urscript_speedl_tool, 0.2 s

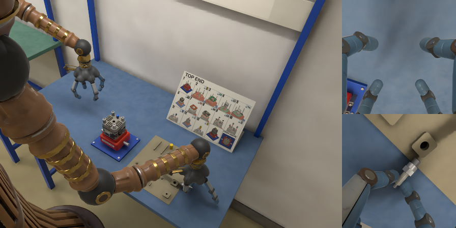R 183 1080 645, 0 100 1, 53 -1 85, 8, tips 0 -13 179, 134 0 167, 0 14 179, -135 0 167. L -373 992 1159, 0 100 0, -63 0 78, 101, tips 0 60 179, 61 0 179, 0 -60 179, -60 0 179. Base. Camera 1108, 6 69 72, 100 -9 0

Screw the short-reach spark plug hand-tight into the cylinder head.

speedl(in_tool([0.006, -0.053, 0.020, 0.00, 0.00, 0.00]), a=5) # right
rq_move(255) # right
set_thumb([0.000, 0.000, 0.000]) # right
set_index([0.000, 0.000, 0.000]) # right
set_middle([0.000, 0.000, 0.000]) # right
set_ring([0.000, 0.000, 0.000]) # right
speedl(in_tool([0.000, 0.000, 0.000, 0.00, 0.00, 0.00]), a=5) # left
rq_move(123) # left
set_thumb([0.000, 0.000, 0.000]) # left
set_index([0.000, 0.000, 0.000]) # left
set_middle([0.000, 0.000, 0.000]) # left
set_ring([0.000, 0.000, 0.000]) # left
set_base([0.000, 0.000, 0.00])
